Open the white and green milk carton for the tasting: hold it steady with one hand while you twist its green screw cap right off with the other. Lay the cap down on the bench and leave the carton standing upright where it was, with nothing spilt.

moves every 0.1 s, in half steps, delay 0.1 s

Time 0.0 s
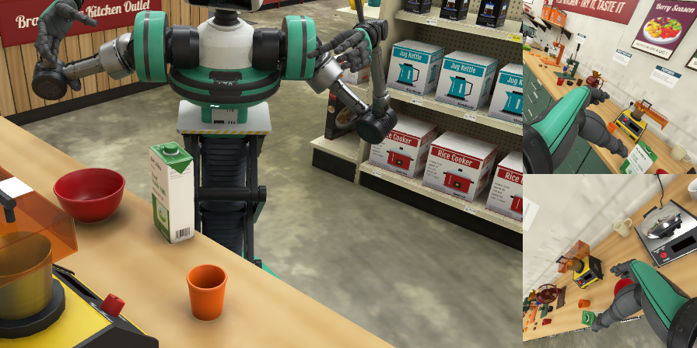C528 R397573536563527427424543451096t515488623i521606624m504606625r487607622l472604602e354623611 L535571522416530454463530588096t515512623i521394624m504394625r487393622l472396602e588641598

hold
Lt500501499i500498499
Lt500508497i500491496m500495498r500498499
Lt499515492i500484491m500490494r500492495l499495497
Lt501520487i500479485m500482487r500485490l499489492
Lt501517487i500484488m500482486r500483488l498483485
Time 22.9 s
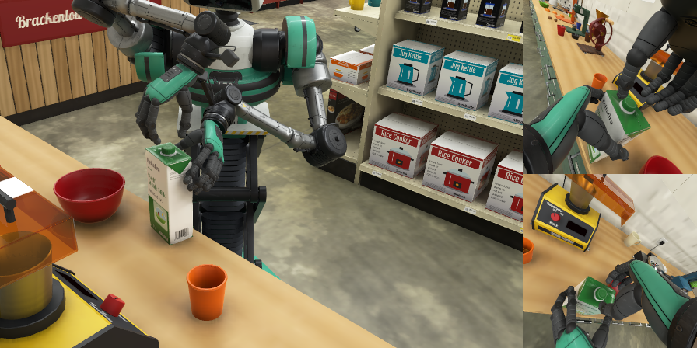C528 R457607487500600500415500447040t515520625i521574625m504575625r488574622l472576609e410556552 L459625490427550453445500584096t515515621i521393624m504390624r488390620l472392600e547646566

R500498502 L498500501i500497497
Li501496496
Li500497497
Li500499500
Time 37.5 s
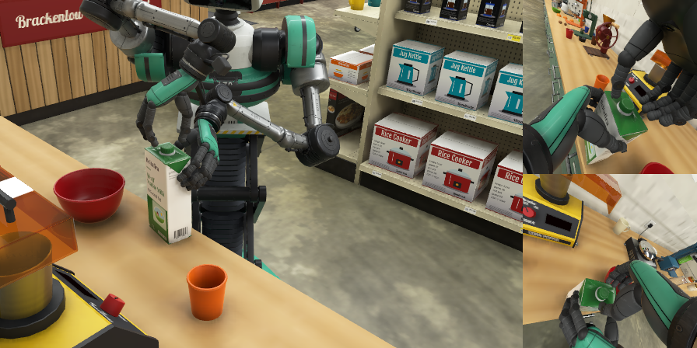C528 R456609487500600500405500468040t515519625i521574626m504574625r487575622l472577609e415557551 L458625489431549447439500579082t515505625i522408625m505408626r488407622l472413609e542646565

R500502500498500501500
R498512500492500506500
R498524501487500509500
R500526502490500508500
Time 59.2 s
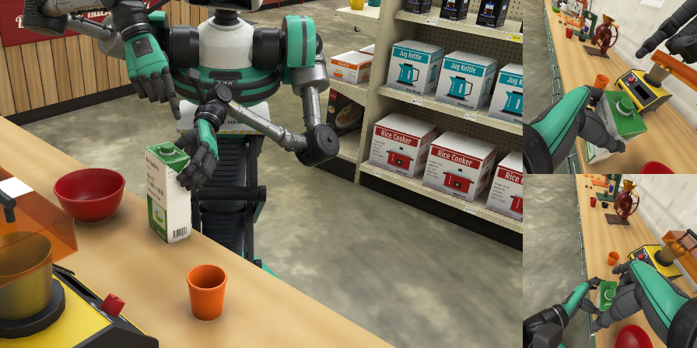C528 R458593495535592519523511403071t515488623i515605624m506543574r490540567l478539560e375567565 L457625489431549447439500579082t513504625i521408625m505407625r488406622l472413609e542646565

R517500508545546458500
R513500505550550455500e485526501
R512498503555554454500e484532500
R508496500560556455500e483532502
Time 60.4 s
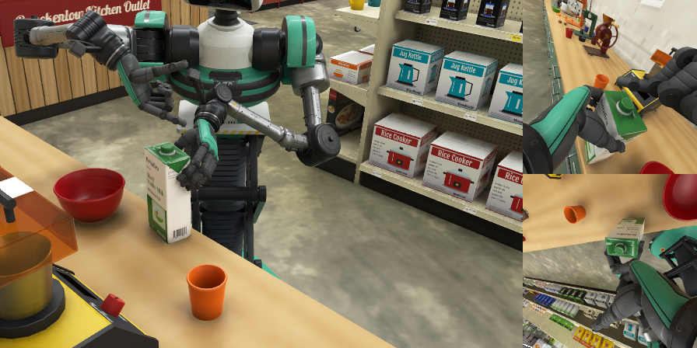C528 R462589494599501486497599490071t515488623i515605624m506543574r490540567l478539560e365584568 L457625489431549447439500579082t512504625i521408625m505407625r488406622l472413609e543646565

R476512496582546467500e486522515
R476514496579542470500e486520515
R478514499579538472500e488520514
R479514501577534473500e488522514
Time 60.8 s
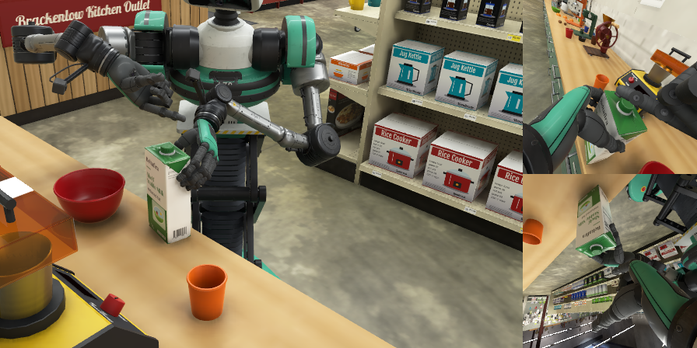C528 R457591492587496452527586543071t515488623i515605624m506543574r490540567l478539560e362588572 L457625489431549447439500579082t512504625i521408625m505407625r488406622l472413609e543646565

R481510503570532476500e487516518
R482512506565528479500e490512514
R484510508561524480500e490510516
R486512507556520481500e493510511
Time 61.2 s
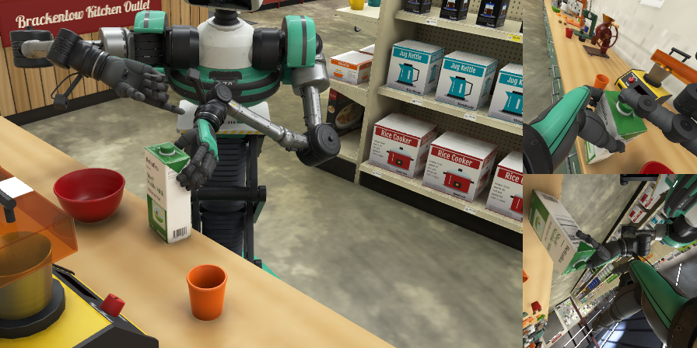C528 R451594493573513433557544570071t515488623i515605624m506543574r490540567l478539560e360592575 L457625489431549447439500579082t512504625i521408625m505407625r488406622l472413609e543646565

R488508507549518483500e493510511
R490506506542514488500e493508511
R492504506535512490500e497508505
R493502502527508492500
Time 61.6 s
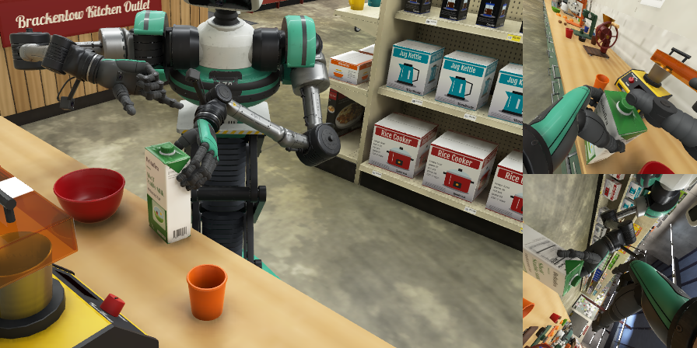C528 R449597494567527431568515572071t515488623i515605624m506543574r490540567l478539560e358594577 L457625489431549447439500579082t512504625i521408625m505407625r488406622l472413609e543646565

R496504501518506492500
R498502500511504497500
R500502500504502499500
hold
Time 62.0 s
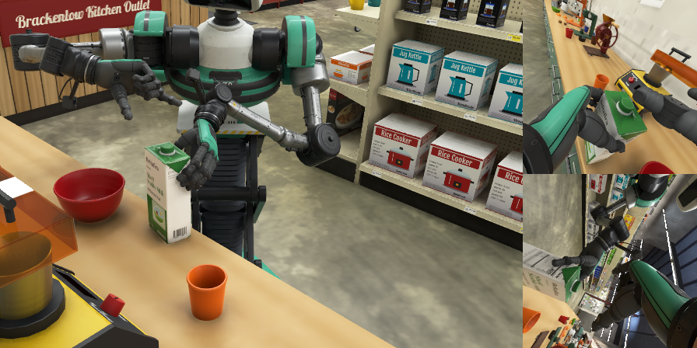C528 R448597495565534432572500569071t515488623i515605624m506543574r490540567l478539560e358595578 L457625489431549447439500579082t512504625i521408625m505407625r488406622l472413609e543646565

hold
hold
hold
hold
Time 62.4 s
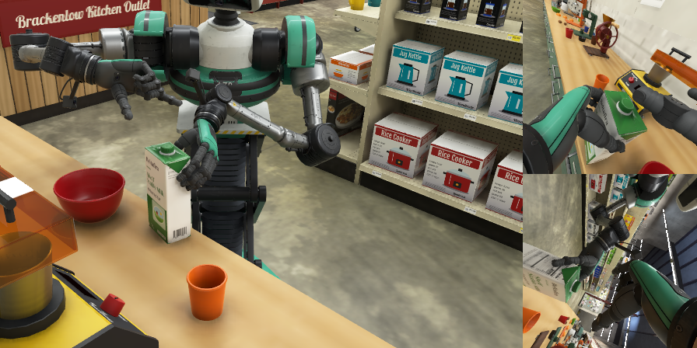C528 R448597495565534432572500569071t515488623i515605624m506543574r490540567l478539560e358595578 L457625489431549447439500579082t512504625i521408625m505407625r488406622l472413609e543646565

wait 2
R508504494500502500500t500505501i500495501
R514510487500506502500t500510502i500490502
R516516483500508502500t500511501i500488501
R517518481498508501500t500513500i500487500
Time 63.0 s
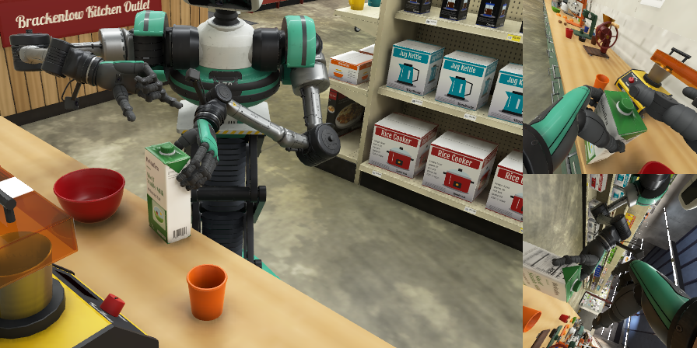C528 R449598494564534431573500568067t515491624i515602625m506543574r490540567l478539560e358595577 L457625489431549447439500579082t512504625i521408625m505407625r488406621l472413609e543646565

R516522483498510501500t500510500i500489500
R515524487497510503500t500511500i500488500
R513526491497508503500t500512500i500488500
R509526490500508502500t500510500i500496500
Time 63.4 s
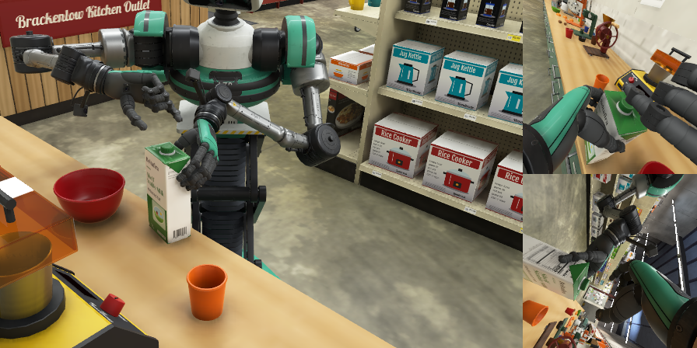C528 R452603490558534426578503563041t515507625i515584626m506543574r490540567l478539560e359595576 L457625489431549447439500579082t512504625i521408625m505407625r488406621l472413609e543646565

R508528492t500498500i500499500
R506530493t501508499i501488498m500500499r500501498l500500499
R503530495t500500499i500498500m500501500r500501499
R501526496t500504500i499500500m500500501
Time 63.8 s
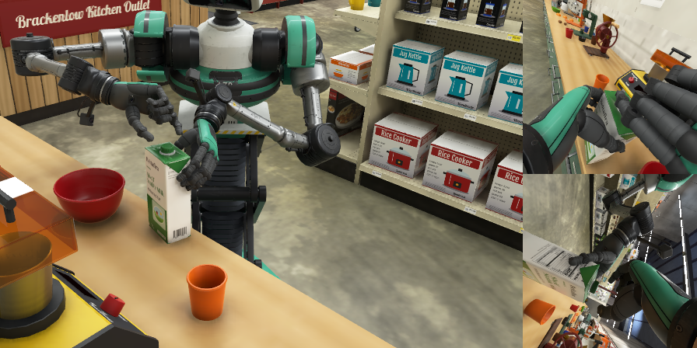C528 R454609489555534424580504560030t515514625i515575625m506543574r490540566l478539560e359597575 L457625489431549447439500579082t512504625i521408625m505407625r488406621l472413609e543646565

R500522498i499504501m500500501
R500516498
hold
hold
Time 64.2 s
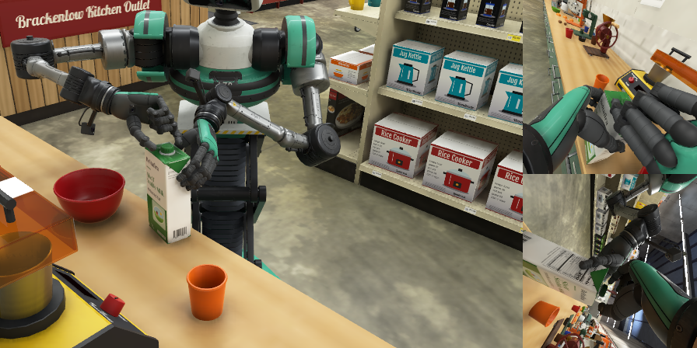C528 R454613488555534424580504560026t515518625i515575626m506544575r490541566l478539559e359598575 L457625489431549447439500579082t512504625i521408625m505407625r488406621l472413609e543646565

hold
R505504497 Li500526498
R507508498t499504500i500496500
R505508497t499506500i500494500
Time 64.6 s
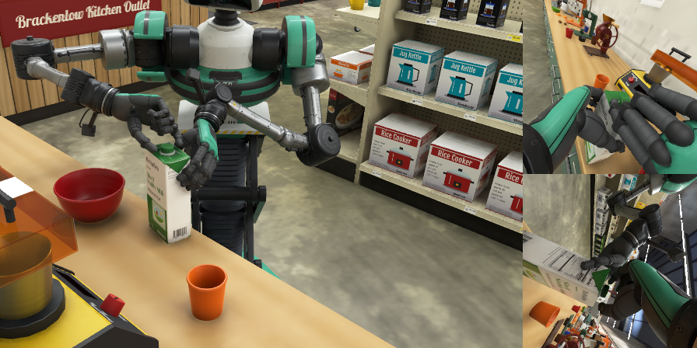C528 R454614488555534424580504560026t515518625i515575626m506544575r490541566l478539559e359598575 L457625489431549447439500579082t512504625i522408625m505407625r488406621l472413609e543646565

Rt500506500i500494500
Rt500505500i500494500
Rt500505500i500494500
Rt500505500i500493500
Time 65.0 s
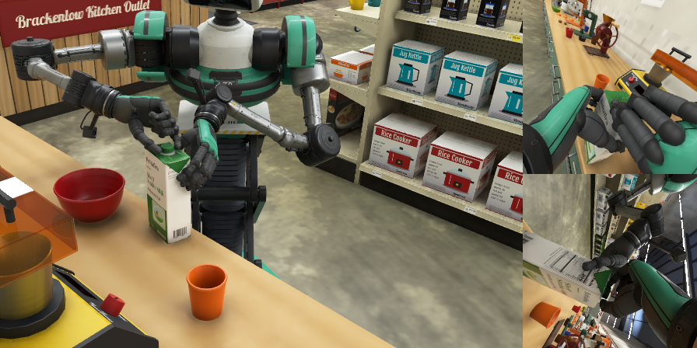C528 R454615488555534424580504560017t515525625i515569626m506543574r490541566l478539559e360598574 L457625489431549447439500579082t512504625i522408625m505407625r488406621l472413609e543646565

Rt500505500i500493500
Rt501509498i502490497m500500499
Rt503525491i505475490m500500497r500500498l501500498
Rt505539481i508462479r500500497
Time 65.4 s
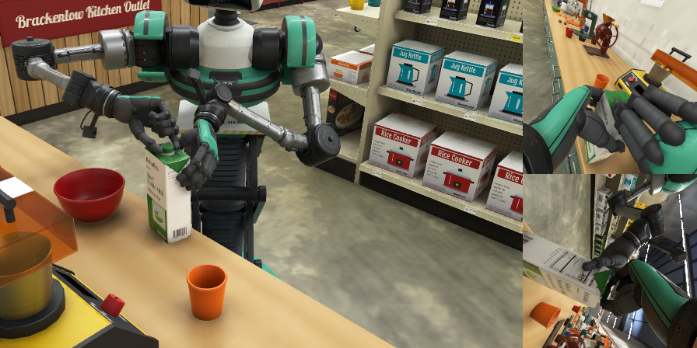C528 R455615488555534424580504560011t515528625i516564626m506544574r490541566l478539559e360598574 L457625489431549447439500579082t512504625i522408625m505407625r488406621l472413609e543646565

R498500500500498500500t505542478i507459476m500500497l501501497
R496500499500484500500t504542479i507458476m500500497r500500497
R495498497500468500500t504541479m500500497r500500497l501500498
R493498494500460500500t505540480m500500497l500500498 Lt498451498
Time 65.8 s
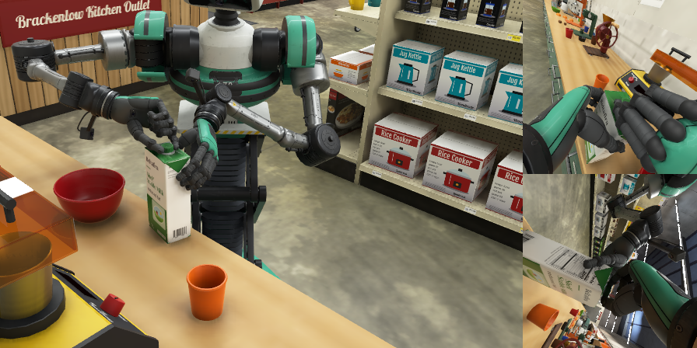C528 R454615488560534428576504565007t516531624i515564625m506544570r490541562l479540556e360599573 L457625490431549447439500579082t512505624i523408625m505407625r489406621l472413609e543646565

R493498494498458500500t504538480i509457475m500500497r500500497l500500498
R495498497498458500500
R495498497500458500500t503537481m500500497r500501497l500501498
R495498497500458500500
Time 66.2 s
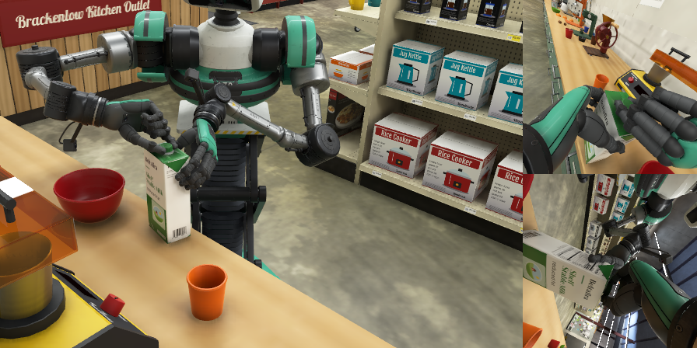C528 R454615487579534448554504584005t517534623i515565626m507544567r490540559l479540554e367601565 L457625490431549447439500579082t512505624i523408625m505407625r489406621l472413609e542646565

R493498494500458500500t503534482m500500497l500501498e556492448 Lt500450498i498525499
R493498494500458502500m500501498r500501499
R493498494500458502500
R493498494500458502500 Lt501450498m498516498
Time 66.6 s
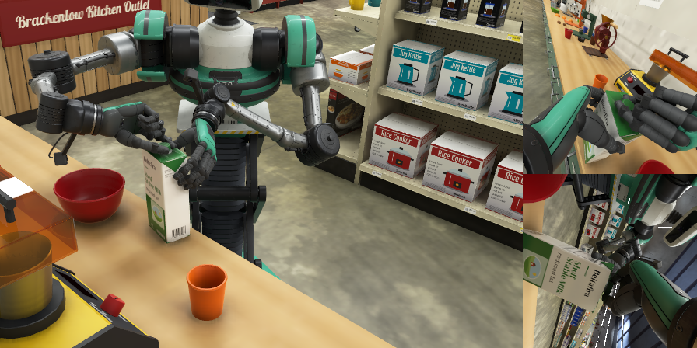C528 R455615487590534473527504596001t516537622i515562625m507544563r490542557l478541551e378600554 L456625490431549447439501580082t511506624i523409625m506408625r489406621l472413609e542645565

R491498494500460502500t503531484r499501499l500501499
R488498497500474500500
Ri508465479 Lt504450498i497526498m499517498
hold
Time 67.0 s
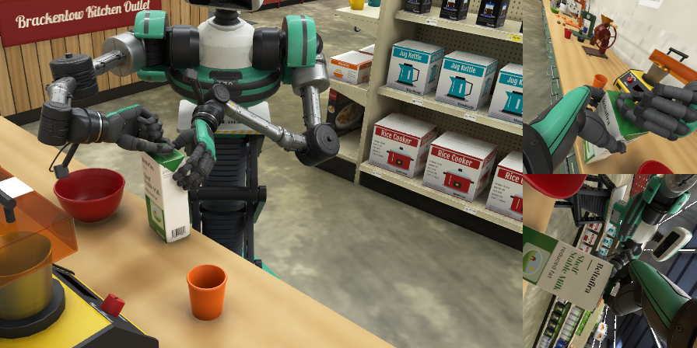C528 R456615487594534494505504600000t515539621i516557623m507545563r490542556l478542551e394599544 L456625489431549447439501580082t513506624i523409626m505408625r489406621l472413609e542645565

R485498501500500502500
hold
R484500498500496502500t504531483i507467480
R482500500500494500500
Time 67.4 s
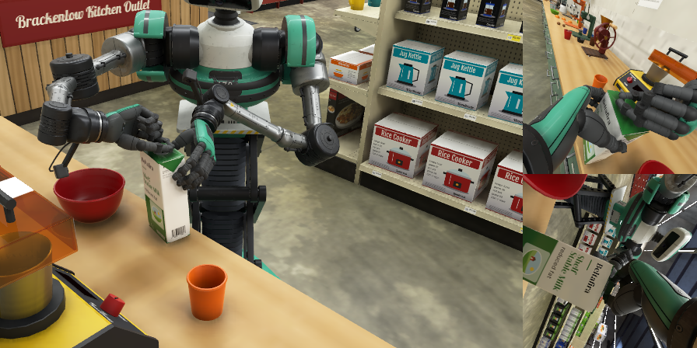C528 R456615487594534494504504600000t515538621i516556623m507545563r490543556l478542551e395598544 L456625489431549447439502580082t515506624i523409625m505408625r489407621l472413609e542645565

R480500497500492500500e518474492
R480500497500494502500e514470495
Rt507530484i507469481e505484497
Rt506531483
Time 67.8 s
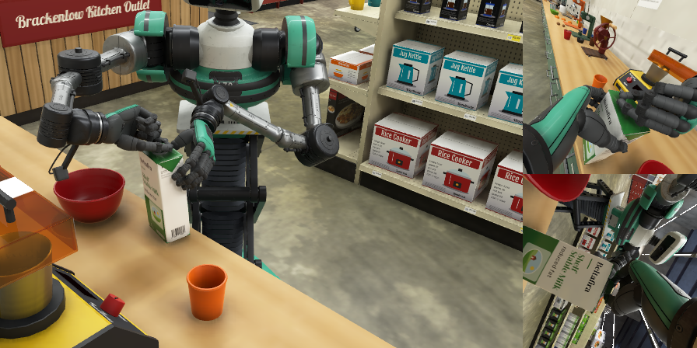C528 R455615487594534499499504600000t514539621i517554622m507545563r490543556l478542551e399595542 L455625489431549446440502580082t516506625i523409625m505408625r489407621l472413609e542646565

R482502500500500500500
hold
Rt504525488i505475486
R490502500500502502500t502510496i502490496
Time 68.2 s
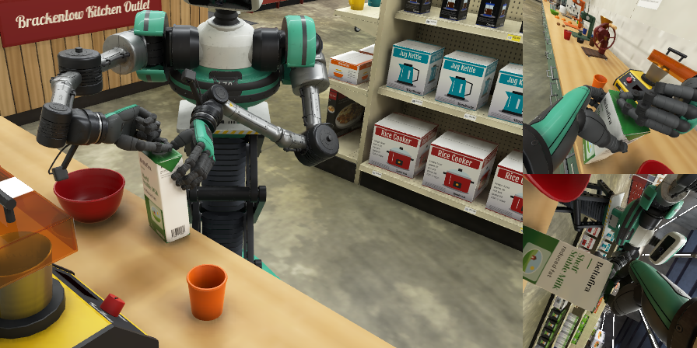C528 R455615487594534499499504600000t514539621i517554622m507545563r490543556l478542551e399595542 L455625489431549446439502580082t516506625i523409625m505408625r489407621l472413609e542645565

R494500501500506502500t500499500i500500501
R498500501500508500500t500499500i500501500
R500500502500508500500t501500500
R501500502500508500500t501500499i500499498
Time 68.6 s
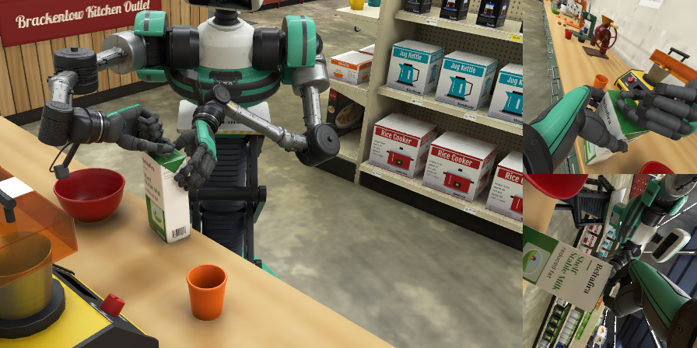C528 R456615487594534495503504600002t513535622i516559624m507545563r490543556l478542551e396595543 L456626489431549446439501579082t517506625i523409625m505408625r488407622l472413609e542646565

R501498502500508500500t501496500i500503500m500500501r500500501l500499501
R500498502500508498500t501487501i499514501m500498504r500500503l500498503
R498498501500508498500t502483502i499520502m500499507r500499503l501497504
R498500500500506500500i499515501r500498507l501498506
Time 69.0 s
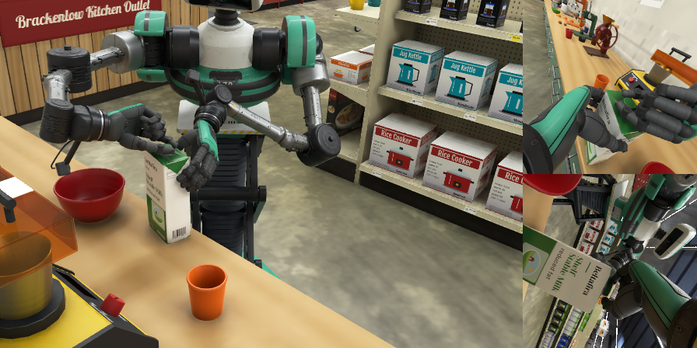C528 R457615487594534490509504599014t514526623i516567624m507543566r490542558l478541553e392595545 L457626489431549447439500579082t517505625i522408625m504408625r488407622l472413609e543646565

Rt501495501i500504501m500500506
Rm500500504r500500504l501500503
Rt500501500m500500503r500500502l501500502
R500500500500502500500r500500502
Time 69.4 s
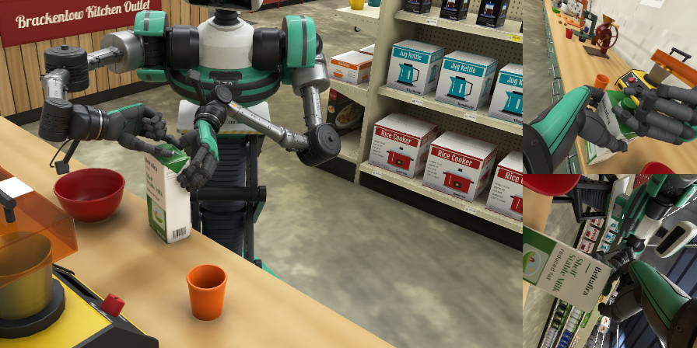C528 R457615487593534488511505599027t516518624i515576626m507543573r490541564l479539558e390595546 L457626489431549447439500579082t517505625i522408625m504408625r488407622l472413609e543646565

R496500501502514500500l500500501
R492500500504528499500l500500501 Lt499451498r500507500
R493498502504534499500
R497498503502536499500
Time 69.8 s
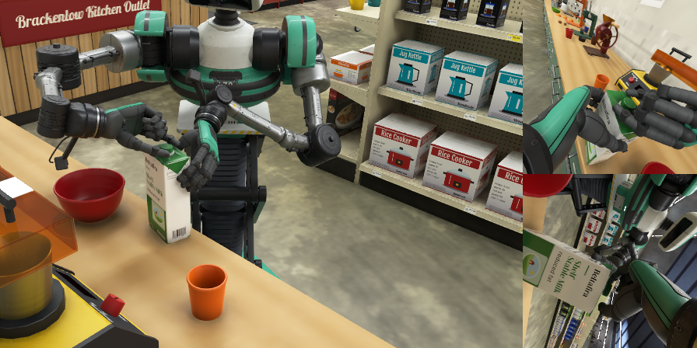C528 R456615486591534477524503597026t516518624i515575626m507543574r490541566l479539559e384595550 L457626489431549447439500579082t516505625i522408625m504408625r488407621l472413609e543646565

R501498502502538499500
R504500501502538499500e448494545
R504500499502536499500
R502500499502536499500t500501501i500497500
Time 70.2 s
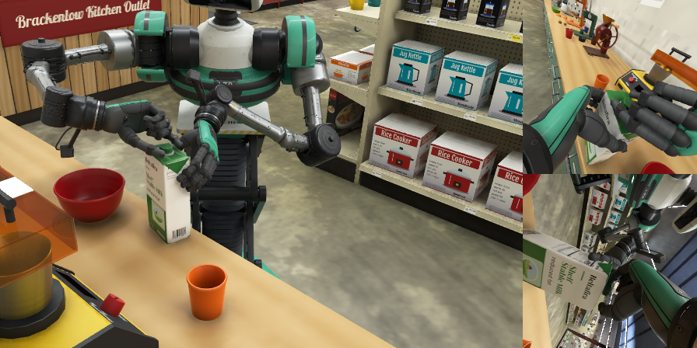C528 R456614486582534454549501587026t516518624i515575626m507543574r490541566l479539560e372595559 L457626489431549447439500579082t516505625i522408625m504408625r488407621l472413609e543646565

R502502499502536499500t500504501i500494500
R502502499502536499500t500505500
R500500500502536499500t500502500i500498500 Lt498451498
R500500500500536500500t500507499i501493499r500500499l500500499
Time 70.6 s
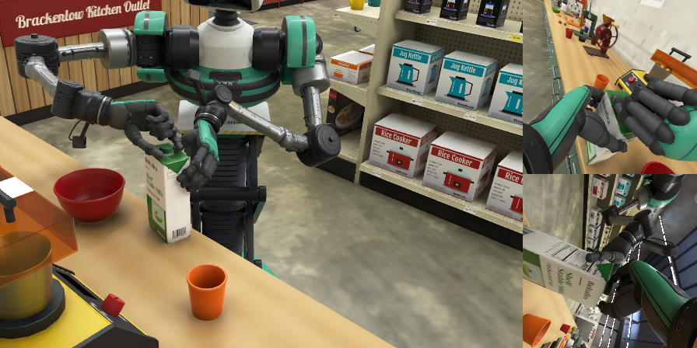C528 R456615485569535437567500574021t516521625i515570626m507543574r490541566l479539560e365594567 L457626489431549447439500579082t516505625i522408625m504408625r488407621l472413609e543646565

R500500502500538500500t499502500i499499500r500499500l501500500
R500502502502538499500i499500500
R500502500502536499500r500500501
R500500500500534498500i500501500
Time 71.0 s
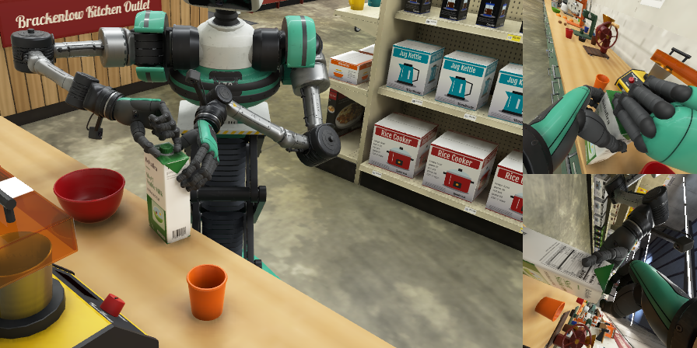C528 R455615484547535419587499550016t515524625i515568626m507543574r490540566l479539560e360593574 L457626489431549447439500579082t515505625i522408625m504408625r487407621l472413609e543646565

R500498500500522498500
hold
R500500500500502500500
hold
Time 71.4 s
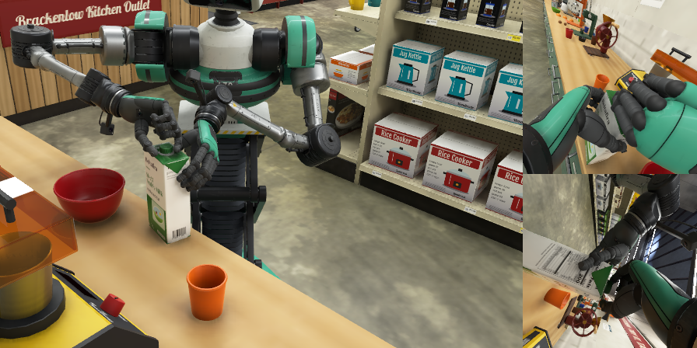C528 R454614484537535414592498538017t515524625i515569626m507543574r490540566l479539560e359591576 L457626489431549447439500579082t515505625i522408625m504408625r487407621l472413609e543646565

hold
R502502499
R504504499t500504500i500497500
Rt500506500i500495500
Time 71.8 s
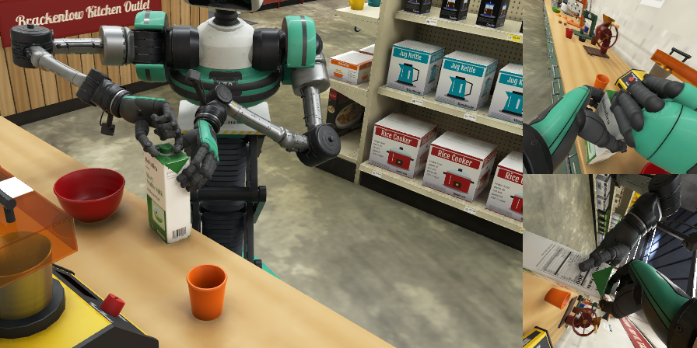C528 R455615484536535414592498538017t515524625i515569626m507543574r490540566l479539560e359591576 L457626489431549447439500579082t515505625i522408625m504408625r487407621l472413609e543646565

Rt500506500i500494500
Rt500505500i500494500
Rt500505500i501494500
Rt500505500i501494500
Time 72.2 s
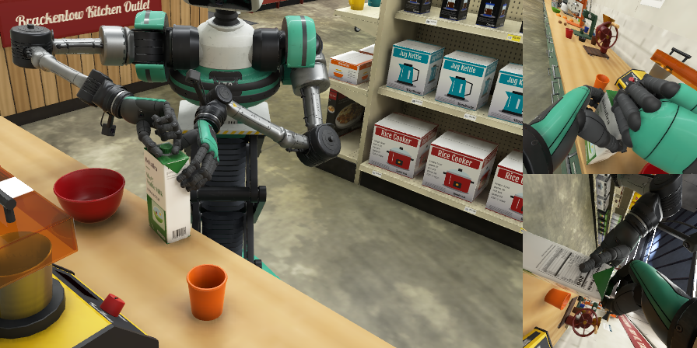C528 R455615484536535414592498538006t515531625i515562626m507543574r490540566l479539560e359591576 L457626489431549447439500579082t515505625i522408625m504408625r487407621l472413609e543646565

Rt500505500i500499500
R500500498
Rt502516494i503482493m500500499r500500498l500500499
Rt504531485i507466483m500500497r500500497l500500497
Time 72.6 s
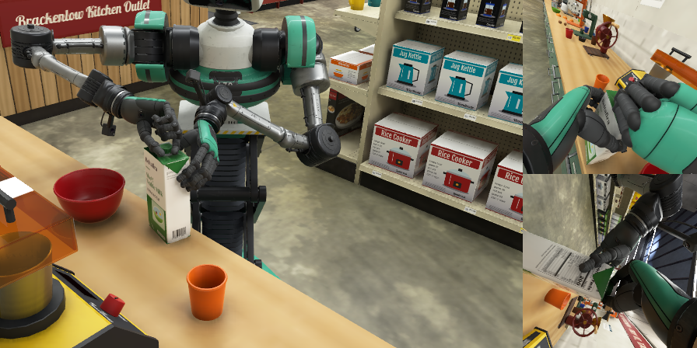C528 R455615484536535414592498538002t515535625i515561626m507544574r490540566l479539560e359591576 L457626489431549447439500579082t515505625i522408625m504408625r487407621l472413609e543646565

Rt506540476i509458474r500500497
Rt506537478i509462476m500500497r500500497l501500497 L503506495
R499500506i508466479m500500497r500500497l501501497 L505506489
R497498512m500500497r500500497 L507508487
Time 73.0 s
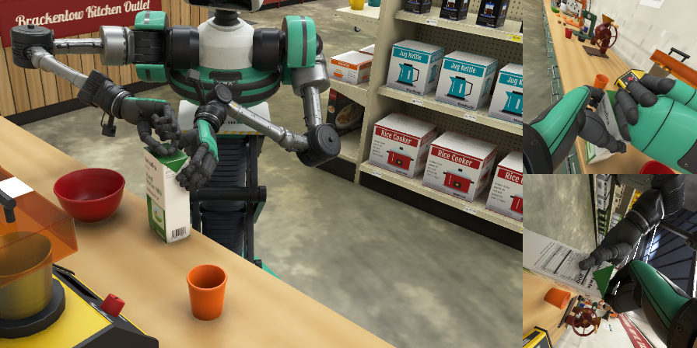C528 R455615483536534413593498538000t515541622i517553623m507544571r490540563l479539557e359591576 L457625490431549447439500579082t514506624i522409625m504408625r488407621l472413609e543646565

R496498516i507467480m500500497r500500497l500500498 L508508485
Rm500500497r500501497l500500498
Lt504448499
R500502510m500500497r500501498l500501498
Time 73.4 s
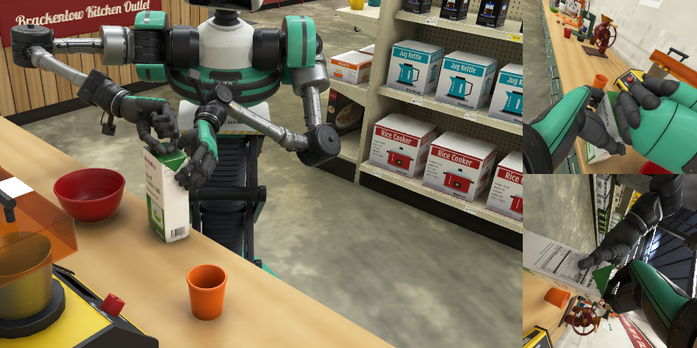C528 R455614484536534413593498537000t515540622i517553623m507544566r490541559l479540553e359591576 L457625490430549447440501580083t512508624i522411625m504410625r488408621l472413609e543646565

hold
Rt504528486i505474486
R501502506t501510497i501490497m500500501l500500501 L507508489
R501502502t500499500i500500501r500500501l500499501 L506508491
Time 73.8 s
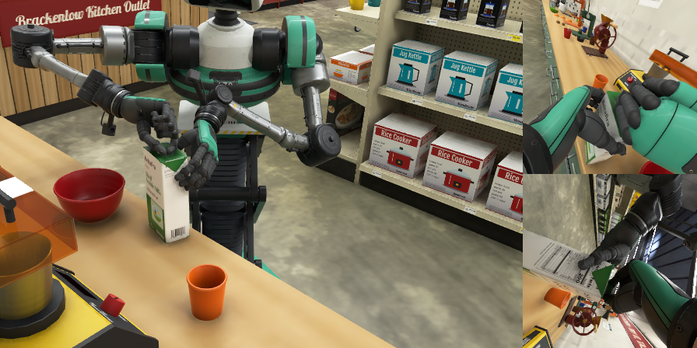C528 R455614484536534413593498537000t515539622i517554623m507544564r490541557l478540552e359591576 L457625489430549447440501580083t513508624i522411625m504410625r488408621l472413609e543646565

R501500502500496500500i500500499 L505508495
R499498506t501501499i500499499m500500501 L502506499
R495500511500494498500t501500499i500500499 L502506500t501449498r500507500
R494498517500494500500t501495500i500504500m500500502r500500501l501500501
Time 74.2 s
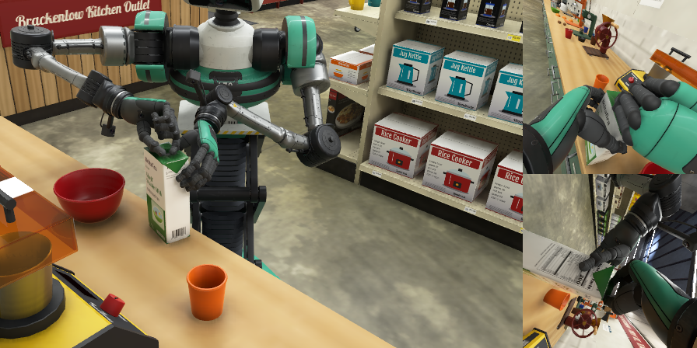C528 R455615484537534414592498539000t515536623i516558624m507544566r490541558l478540553e359591576 L457626489431549447439501579082t515507624i522410625m504409625r488408621l472413609e543646565

R493500519500492500500t501486500i500514500m500499503r500499504l501500502 Lt500450498m500516498
R496498517500492500500t501485501i500515500m500498504r500499504l500501504
R495500513500492500500t501487500i500514500m499498504r500500504l500500503
R496500507500494500500t500496501i499503501m499501505r500501503l500500503 Lt498451498i499527498m500517498
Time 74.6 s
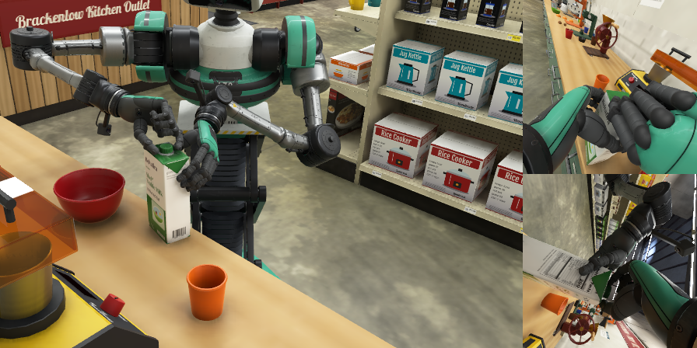C528 R454614488542534416590498544021t515521624i516573624m507542569r490540562l478540556e358593578 L457626489431549447439501579082t515506624i522409625m504408625r487408621l472413609e543646565

Rt499501501i499498501r500500502
R500500500r500500502l500500502
Rt500502500i500498500
Rm500500501r500500501 Lt497451498
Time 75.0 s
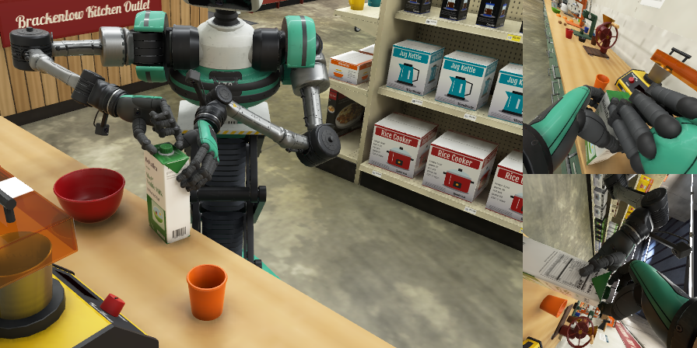C528 R454615488544534417589498546023t515520625i515574626m506543573r490540565l478540558e357593579 L457626489431549447439500579082t515506624i522409625m504408625r487408621l472413609e543646565

Rt500501500
Ri500499500l501499501
R500498500t500502500i500497500
Rt500505500i500495500 Lt496451498r501508500
R500500500t500505500i500495500
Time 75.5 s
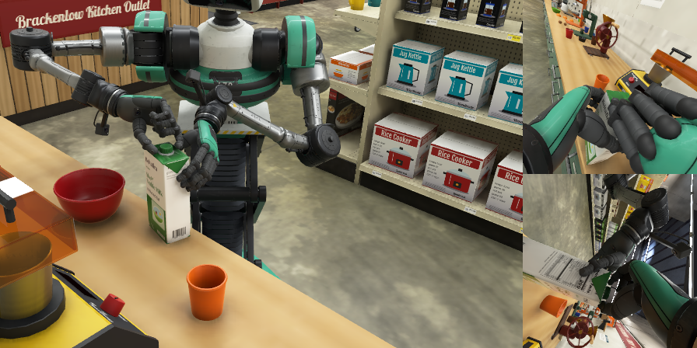C528 R454615488544534417589498546021t515522625i515572625m506543574r490540566l479539560e357593579 L457626489431549447439500579082t515506624i522409625m504408625r487408621l472413609e543646565

Rt500505500i500495500
Rt500505500i500495500
R500500500t500500499i500495500 Lt495452498
Rt500501500i500499500
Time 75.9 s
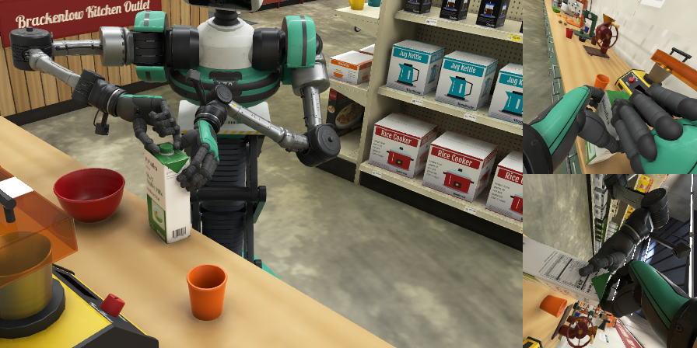C528 R454615488544534417589498546013t515526625i515567626m506543574r490540566l479539560e357593579 L457626489431549447439500579082t514506624i522409625m504408625r488408621l472413609e543646565

Rt501517495i502484495m500500499r500500499l500501499 L500506498
Rt503534487i505469486m500500497r500500497l500500497
Rt506543478i508460477
Rt506542479m500500497r500500497l501500497
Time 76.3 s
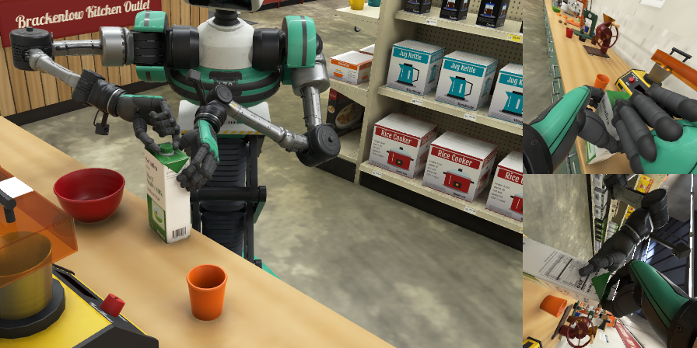C528 R454615488544534417589498546010t515528624i516564625m506543573r490540564l479539558e357593579 L457626489431549447439500579082t514506624i522409625m504408625r488407621l472413609e543646565

Ri507461478m500500497r500500497
Rm500500497l501501498
Rm500500497r499500497l500500498
hold
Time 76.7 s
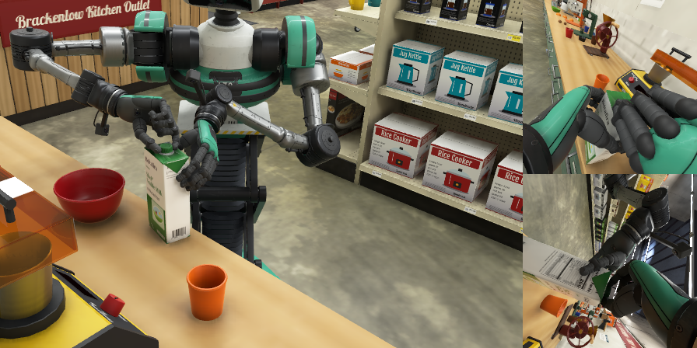C528 R454615488544534417589498546009t515530624i515564625m506544569r491540561l480539555e357593579 L457625489431549447439500579082t513506624i522409625m504408625r488407621l472413609e543646565

R500498502500496500500m500500497r500501497l500500498
R495498503500486500500
R491498504500472500500m500500497r500501498l500501498
R487500501500454500500
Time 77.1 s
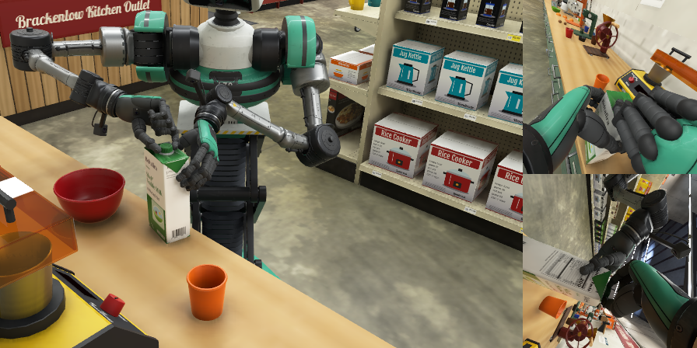C528 R454615488545534418588498547009t515530624i515564625m506544566r490541558l479539553e358594578 L457625490431549447439500579082t513506624i522409625m504408625r488407621l472413609e543646565

R486498497500438500500e534500445
R487498493500428498500t505539480i508459477m500501499r500501499l500501499
R488496489500426498500
R491498485500428500500
